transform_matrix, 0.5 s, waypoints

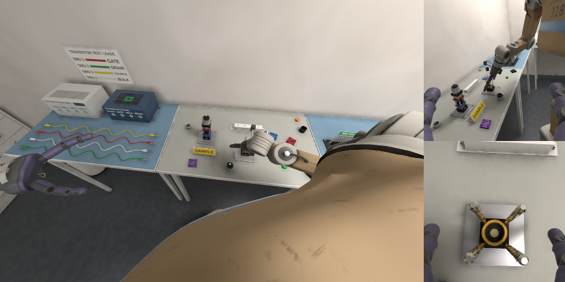R 320 -375 61, 40 -29 -87, -59 -81 0, 126, tips 0 -75 146, 0 74 147. L 376 159 332, -23 -97 -7, -96 23 -12, 126, tips 0 75 146, 0 -74 147. Base. Camera 78 -36 646, 50 -29 -81, -50 -87 0
right matrix: 0.697 -0.593 0.404 0.320 -0.514 -0.805 -0.294 -0.375 0.500 -0.002 -0.866 0.061; gripper: 0.126; thumb: 0.000 -0.075 0.146; index: 0.000 0.074 0.147
left matrix: -0.132 -0.965 -0.228 0.376 -0.039 0.235 -0.971 0.159 0.990 -0.120 -0.069 0.332; gripper: 0.126; thumb: 0.000 0.075 0.146; index: 0.000 -0.074 0.147
base: 0.000 0.000 0.000

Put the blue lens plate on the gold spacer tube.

right matrix: 0.697 -0.593 0.404 0.320 -0.514 -0.805 -0.295 -0.376 0.500 -0.002 -0.866 0.098; gripper: 0.103; thumb: 0.000 -0.060 0.146; index: 0.000 0.057 0.146
left matrix: -0.132 -0.965 -0.228 0.376 -0.040 0.235 -0.971 0.159 0.990 -0.119 -0.069 0.332
